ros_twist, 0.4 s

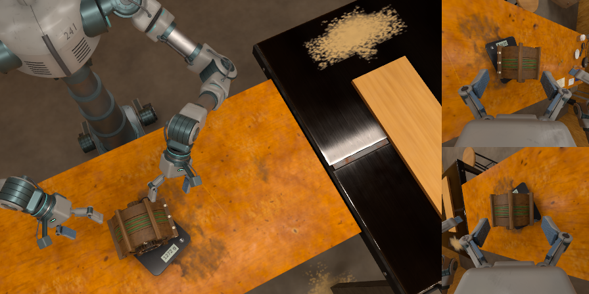R 543 -120 271, 50 41 -76, -6 -86 -50, 96. L 558 111 269, 44 -48 -76, -6 -86 51, 96. Base. Camera 847 130 1424, -29 14 -95, 44 90 0

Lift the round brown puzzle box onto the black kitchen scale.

right_twist: {linear: {x: 0.000, y: -0.003, z: 0.004}, angular: {x: 0.00, y: 0.00, z: 0.00}}
right_gripper: {position: 0.096}
left_twist: {linear: {x: 0.002, y: 0.000, z: 0.001}, angular: {x: 0.00, y: 0.00, z: 0.00}}
left_gripper: {position: 0.096}
cmd_vel: {linear: {x: 0.000, y: 0.000}, angular: {z: 0.000}}
